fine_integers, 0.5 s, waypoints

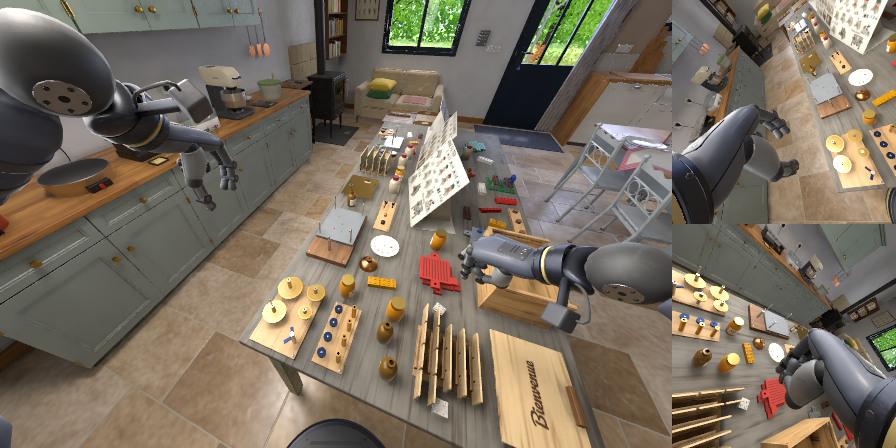R 405 -276 307, 22 3 -98, 77 61 19, 0, tips 21 44 80, 18 48 125, 6 43 74, -10 40 66, -23 39 60. L 458 205 480, 0 0 -100, -99 14 0, 43, tips 15 -17 124, 23 -76 125, 7 -76 125, -10 -40 66, -22 -39 59. Base. Head 0 43. Camera 133 0 708, 73 0 -68, 0 -100 0
40522,-27630,30680,12958,26520,1766,0,2090,4419,8047,1751,4810,12467,613,4314,7430,-964,3999,6611,-2269,3869,5986,45839,20529,48008,20512,-23735,-28,4329,1520,-1730,12450,2343,-7558,12509,667,-7559,12504,-963,-3997,6573,-2158,-3932,5915,0,0,0,1,7508

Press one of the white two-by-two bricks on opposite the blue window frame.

28544,-27582,14666,5859,26738,2106,0,2087,4431,8040,1702,4809,12434,612,4313,7420,-960,3987,6655,-2266,3870,5978,45856,20500,48000,20522,-23741,-33,4344,1479,-1748,12436,2387,-7586,12493,670,-7555,12507,-967,-3990,6593,-2140,-3937,5916,2,-1,1,21,7506
